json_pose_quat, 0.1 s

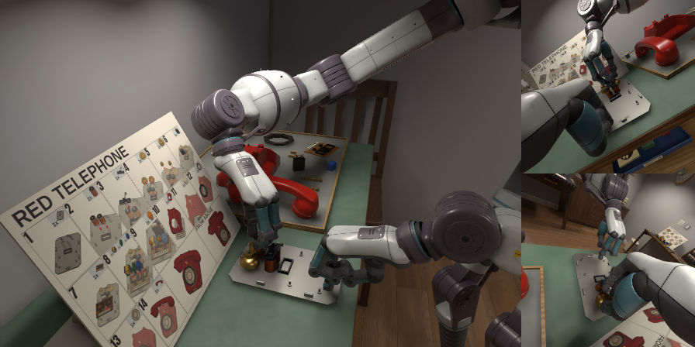R 712 -70 54, -1 5 -100, -17 98 5, 18, tips 21 38 153, 33 77 154, 9 77 154. L 624 79 24, 20 -18 -96, -75 60 -27, 0, tips 30 -54 100, 25 -62 154, 8 -54 93. Base. Camera 924 523 503, -31 -84 -44, -94 34 1
{"right": {"position": [0.712, -0.070, 0.054], "rotation": [0.004, 0.088, -0.996, -0.024], "gripper": 0.018, "thumb": [0.021, 0.038, 0.153], "index": [0.033, 0.077, 0.154], "middle": [0.009, 0.077, 0.154]}, "left": {"position": [0.624, 0.079, 0.024], "rotation": [0.054, -0.428, 0.894, -0.124], "gripper": 0.000, "thumb": [0.030, -0.054, 0.100], "index": [0.025, -0.062, 0.154], "middle": [0.008, -0.054, 0.093]}, "base": [0.000, 0.000, 0.000]}

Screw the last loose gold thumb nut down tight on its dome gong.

{"right": {"position": [0.712, -0.070, 0.051], "rotation": [0.004, 0.085, -0.996, -0.024], "gripper": 0.012, "thumb": [0.021, 0.043, 0.153], "index": [0.033, 0.075, 0.154], "middle": [0.009, 0.074, 0.154]}, "left": {"position": [0.624, 0.080, 0.016], "rotation": [0.053, -0.429, 0.894, -0.119], "thumb": [0.030, -0.055, 0.100], "index": [0.024, -0.070, 0.155]}}
